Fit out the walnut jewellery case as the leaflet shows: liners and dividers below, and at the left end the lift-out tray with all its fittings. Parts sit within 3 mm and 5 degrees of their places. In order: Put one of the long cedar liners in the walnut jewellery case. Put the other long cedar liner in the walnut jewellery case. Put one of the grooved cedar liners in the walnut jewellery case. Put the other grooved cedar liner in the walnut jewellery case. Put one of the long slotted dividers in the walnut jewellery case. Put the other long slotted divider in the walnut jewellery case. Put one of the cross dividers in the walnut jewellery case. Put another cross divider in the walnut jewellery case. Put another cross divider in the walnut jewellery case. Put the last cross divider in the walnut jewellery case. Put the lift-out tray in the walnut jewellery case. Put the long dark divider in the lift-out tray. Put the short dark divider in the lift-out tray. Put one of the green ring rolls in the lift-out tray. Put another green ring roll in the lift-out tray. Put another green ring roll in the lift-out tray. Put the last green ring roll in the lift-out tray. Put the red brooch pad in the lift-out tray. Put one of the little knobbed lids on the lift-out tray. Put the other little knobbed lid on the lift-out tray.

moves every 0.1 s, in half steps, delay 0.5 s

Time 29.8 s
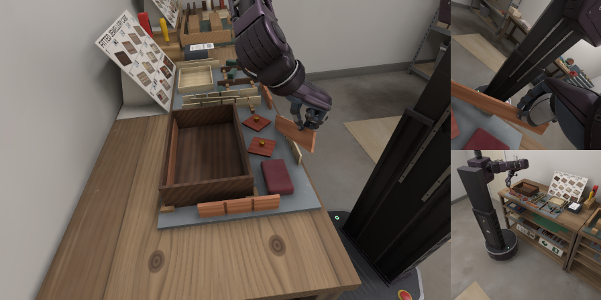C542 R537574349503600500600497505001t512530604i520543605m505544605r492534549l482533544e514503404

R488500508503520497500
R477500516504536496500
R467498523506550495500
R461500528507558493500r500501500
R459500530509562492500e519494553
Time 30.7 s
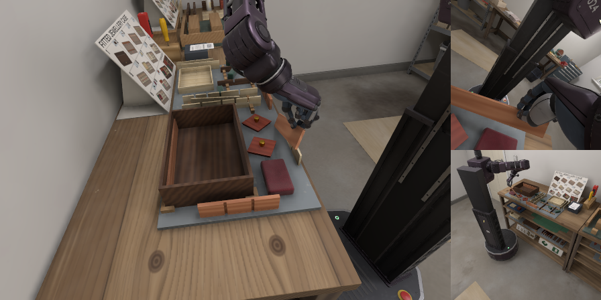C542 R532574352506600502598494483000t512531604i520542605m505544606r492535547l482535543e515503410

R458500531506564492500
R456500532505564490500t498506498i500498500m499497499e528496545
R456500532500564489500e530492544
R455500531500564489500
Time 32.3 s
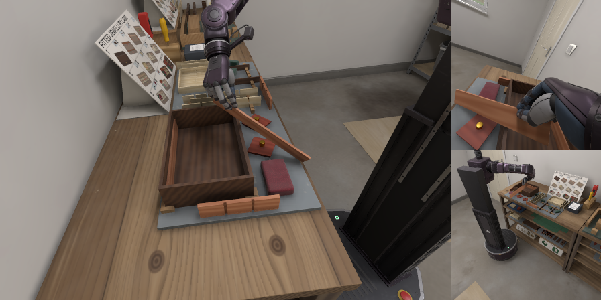C542 R498574376527594477465487407000t513532604i519541605m505544605r492536547l482535543e537502443

R468504524492552497500e514506509
R475514517494540497500e504508502
R486516508497526497500
R494510503
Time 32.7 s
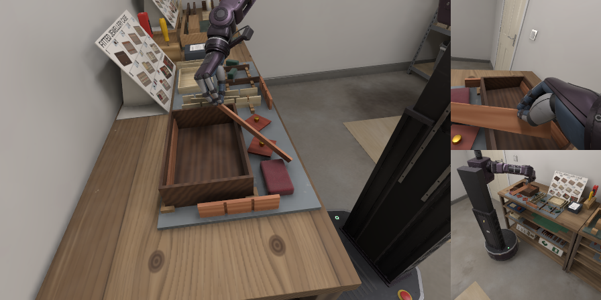C542 R490574383518591461429485432000t513532604i519541604m505544606r492536547l482535543e542503448

R499502499500504500500
hold
hold
Rt501505499m500491495
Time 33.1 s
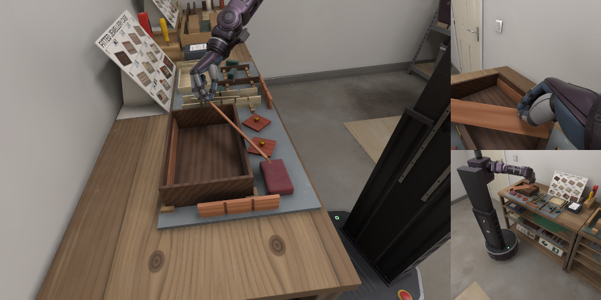C542 R483575388505588452409484461000t512532604i520540604m505545606r492536547l482535543e546504450

hold
hold
hold
hold
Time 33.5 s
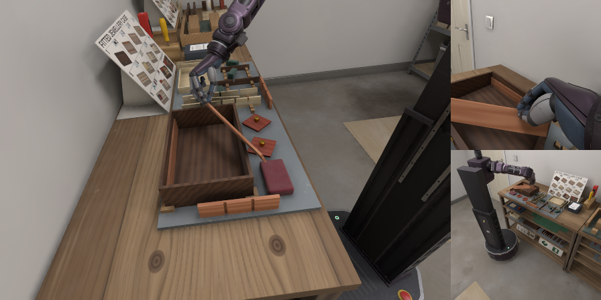C542 R482577389503587451407485467000t512532604i520540604m505545606r492536547l482535543e545505450

R502498496
R502498493
hold
R502498496
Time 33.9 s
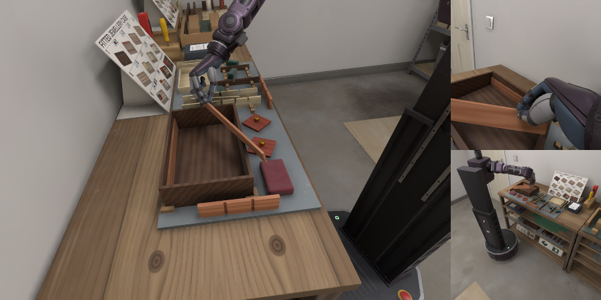C542 R482577389503587452407485467000t512531604i519539604m507545606r492536547l482535543e545505450

Rt501506498m498490494
hold
Rt500503499m499495497
Rt499500500m500500501
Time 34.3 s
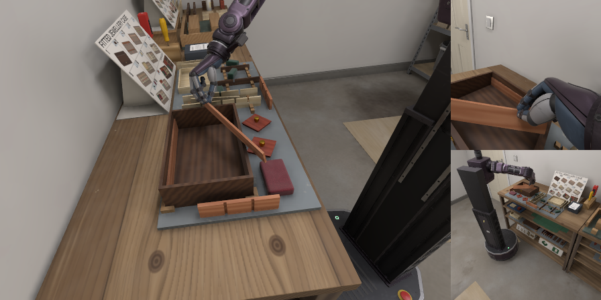C542 R482577388503587451407485467000t513531604i519539604m507545606r492536547l482535543e545504450

Rt500498500i500502500m500503500
Rt500496500i501505500m500504499
Rt500493500i501511501m500510499r500500501l500500501
Ri501511501m499507499r500499504l501498502
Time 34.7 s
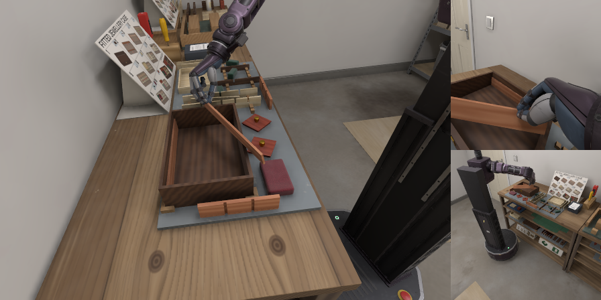C542 R482577388503587451407485467000t513531604i519539604m507545606r492536547l482535543e545504450

Rt500498500i500508501r500499503l501499504
Ri500504501m499500500r500499505l500499503
Ri500502501r500499504
Rr500499504l500500501
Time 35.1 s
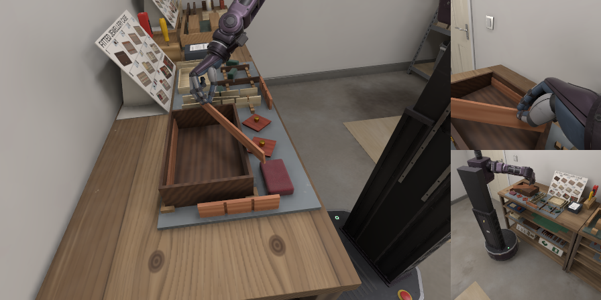C542 R482577388503587452407485467002t512529604i519541604m507548606r492536547l482535543e545504450

Rr500500502l500500501
Rr500500502l500500501
Rl500500501
Rl501500503
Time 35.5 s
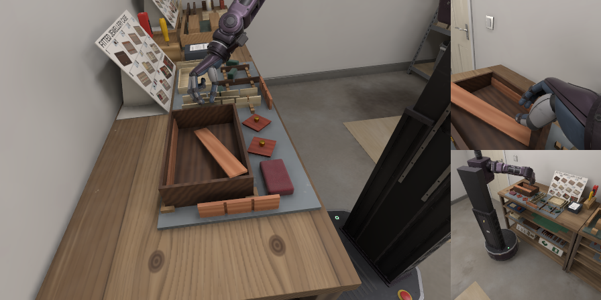C542 R482577388503587452407485467016t512525604i520552605m506554605r492535551l482533546e545504450

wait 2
R501502486505496493500t500494500i500506500m500505500
R501506477510494488500
R497508473515492484500e454472469
R496516466519490477500e439470452
R496524452530484464500e423476429
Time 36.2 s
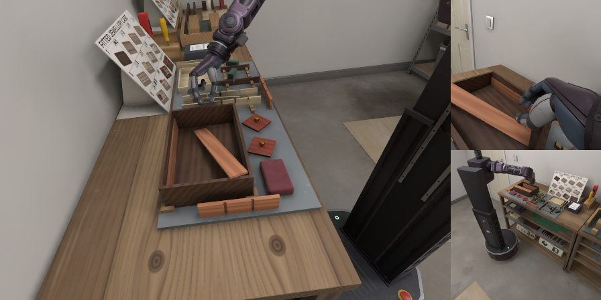C542 R482577388503587452407485467016t512525604i520553605m506554606r492534556l482533550e545504450

R492528439537480455500e414490408
R491534432541478451500e419516395
R494538429540480452500e428532384
R495538430540480452500
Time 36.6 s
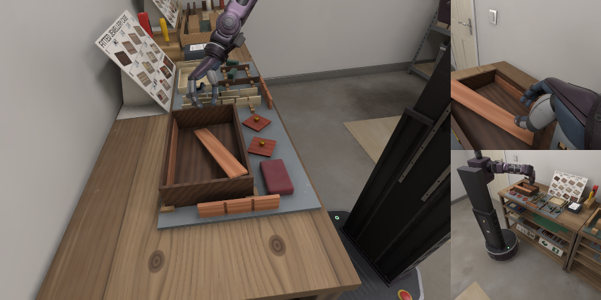C542 R482578385510589456407492463026t512520604i520558605m506558606r492534556l482533550e539500446

R499532438537480457500
R501528445530482464500
R501518463519488477500
R502508482510496488500
